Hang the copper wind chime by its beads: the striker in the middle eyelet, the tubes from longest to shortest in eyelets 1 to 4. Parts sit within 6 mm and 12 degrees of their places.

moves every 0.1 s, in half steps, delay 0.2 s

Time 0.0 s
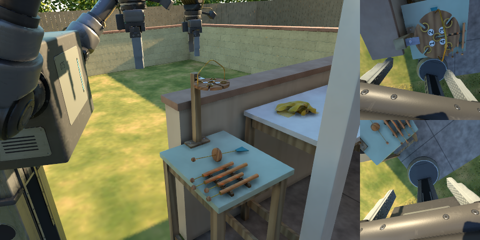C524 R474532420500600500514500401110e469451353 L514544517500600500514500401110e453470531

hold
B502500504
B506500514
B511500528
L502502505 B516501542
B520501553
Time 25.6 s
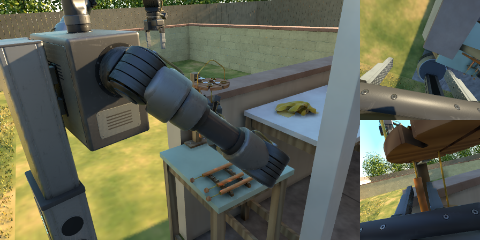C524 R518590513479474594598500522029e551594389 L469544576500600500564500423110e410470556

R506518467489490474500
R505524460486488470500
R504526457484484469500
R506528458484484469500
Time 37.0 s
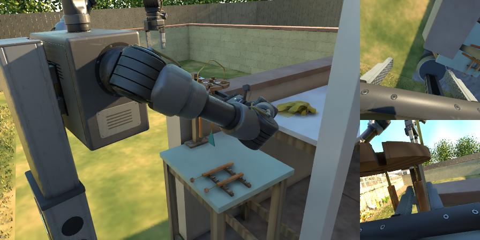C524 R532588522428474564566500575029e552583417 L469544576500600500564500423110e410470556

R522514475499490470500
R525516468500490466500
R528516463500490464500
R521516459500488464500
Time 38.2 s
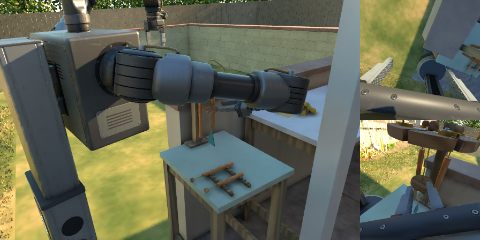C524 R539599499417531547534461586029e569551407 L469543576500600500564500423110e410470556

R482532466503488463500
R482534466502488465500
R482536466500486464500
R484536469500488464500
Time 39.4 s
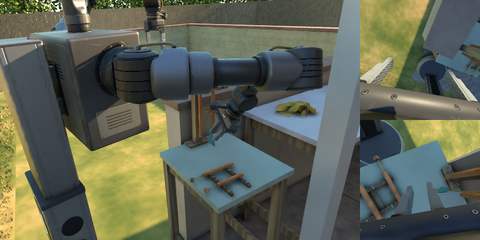C524 R528623478458586529473457586029e572538402 L469544576500600500564500423110e410470556

R492538471494492463500
R492542471493494461500
R493540474494496463500
R494538472492498462500e477508571
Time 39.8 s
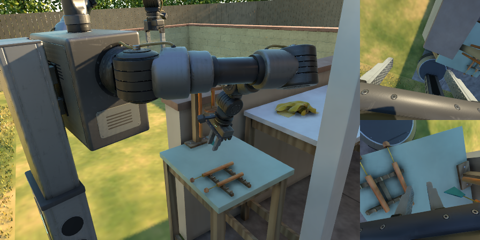C524 R527631472482595524457470585029e570538410 L469543576500600500564500423110e410470556

R498534474490498463500e469502586
R500530478490498463500
R499524484491500469500
R499516488492502476500
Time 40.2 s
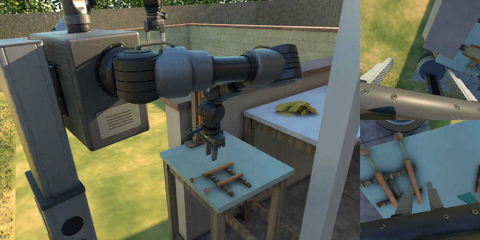C524 R526639467505598519450486586029e566539422 L469543576500600500564500423110e410470556

R501508494
R500502496498500495500
hold
hold
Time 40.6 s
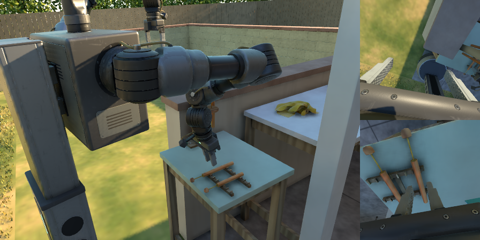C524 R526642464522597514449499586029e558541437 L469544577500600500564500423110e410470556

R505516503
R510532507
R512546506499500502500
R512548506499500502500
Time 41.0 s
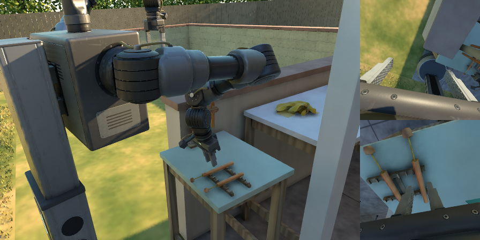C524 R527645464523596514449500586029e558544436 L469544576500600500564500423110e410470556

R509542505
R505530503500500500500
R502514501
R500504500
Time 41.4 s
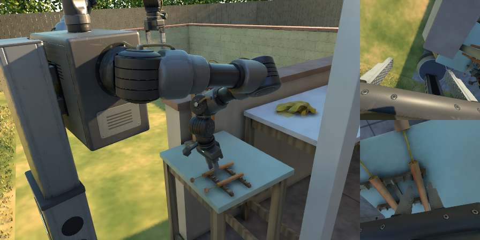C524 R529654466522597513449500586029e558551433 L469543576500600500564500423110e410470556

hold
R500500500
R500500500500500500471
hold
hold
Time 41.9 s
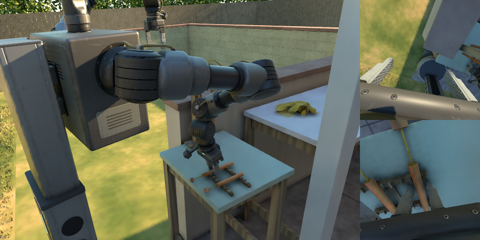C524 R529655466522597513449500586029e558552433 L469544576500600500564500423110e410470556

hold
R500498500
R500486500
R502472501
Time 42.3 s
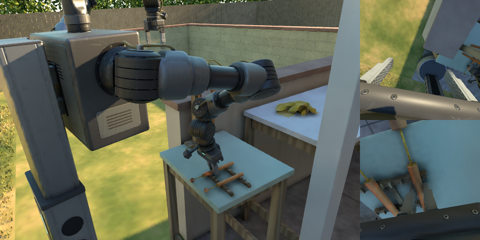C524 R529655466522597513449500586015e558552433 L469544576500600500564500423110e410470556

R504458502505506507500e518462482
R507450504510512516500
R512446504513516523500
R517448506516518526500
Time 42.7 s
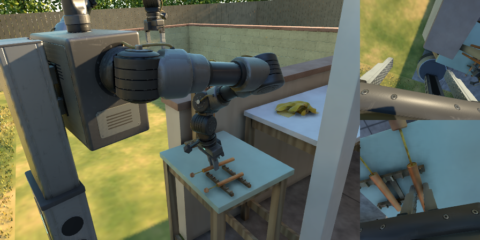C524 R530647466517597516453494588015e562545429 L469544577500600500564500423110e410470556

R523450507518518530500
R529456510518518532500
R534458513515518532500
R536460517512520533500
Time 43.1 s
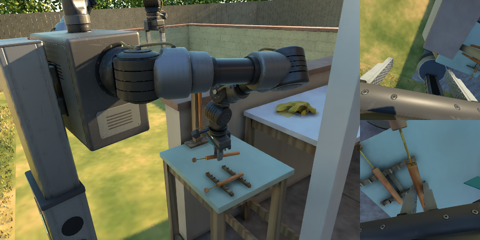C524 R535636468500596526469475592015e570540408 L469543576500600500564500423110e410470556

R538464517510518532500
R540468518510518532500
R541468521509518534500e504496462
R539468525509518534500
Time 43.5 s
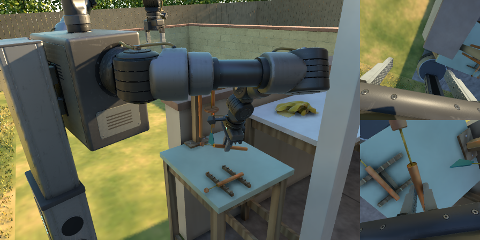C524 R542629471483592534487463592015e572538396 L469543576500600500564500423110e410470556

R538468526508516533500
R535468527505516534500
R535466532504516536500
R532466534504514536500
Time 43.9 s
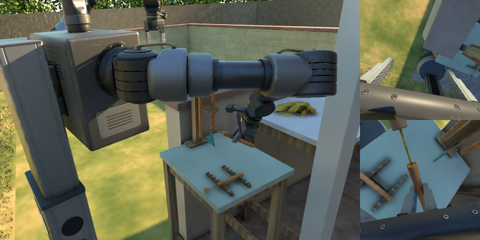C524 R551621477463582544512457590015e573539389 L469543576500600500564500423110e410470556

R527464534502512535500
R524462537501512537500
R520460540500512536500
R516458540500512536500
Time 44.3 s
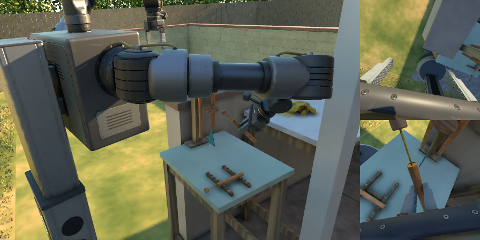C524 R558613485447568550532462587015e572541393 L469543576500600500564500423110e410470556

R509456543499510538500
R503458542497508537500
R496456543497508537500
R487458543496506538500
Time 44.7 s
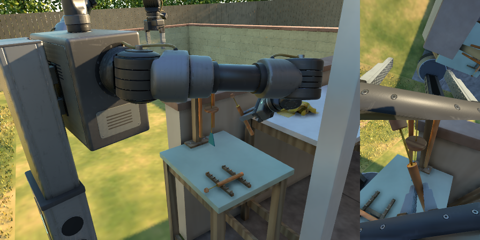C524 R560605493435554553546472584015e571543400 L469543576500600500564500423110e410470556

R478464538496504538500
R471470530497504537500
R472482519495502531500
R477490510496502525500
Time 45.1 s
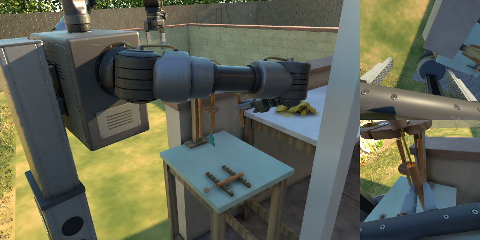C524 R556596502423534555556492583015e568548411 L469544577500600500564500423110e410470556

R487496504497500514500
R496498500500500504500
hold
hold
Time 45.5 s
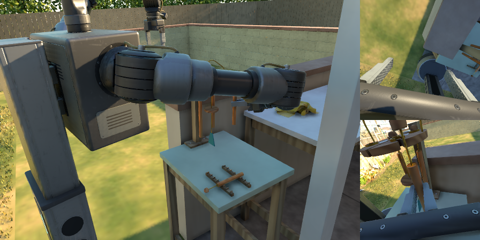C524 R553595504420526555556500583015e567552413 L469544576500600500564500423110e410470556

R490500502
R480502503
R475502505
R475498505
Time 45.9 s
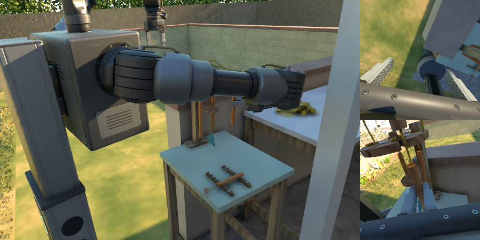C524 R551595504420526555556500583015e567552412 L469544576500600500564500423110e410470556

R472498506
R472500506
R474500507
R477502506
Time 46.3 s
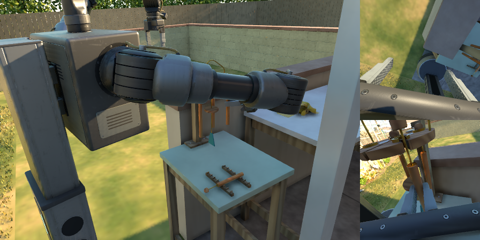C524 R545595505420526555556500583015e567555410 L469544576500600500564500423110e410470556

R483510502
R493514501
R498514499
R500512500
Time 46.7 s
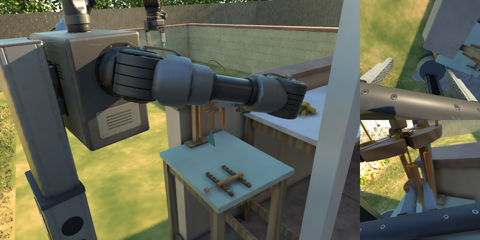C524 R541597506420526555557500582015e567557409 L469544576500600500564500423110e410470556

hold
hold
hold
hold
R500502500500500500514
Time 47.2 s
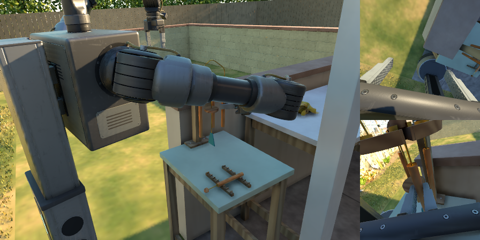C524 R541598506420525555556500583015e566558410 L469543576500600500564500423110e410470556

hold
hold
hold
hold
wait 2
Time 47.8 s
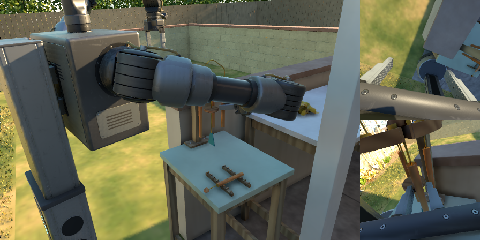C524 R541599506420525555556500583029e566559410 L469544576500600500564500423110e410470556

hold
R509500491501498489500
R519502481502496479500
R523510469502494470500
R521520459502492465500
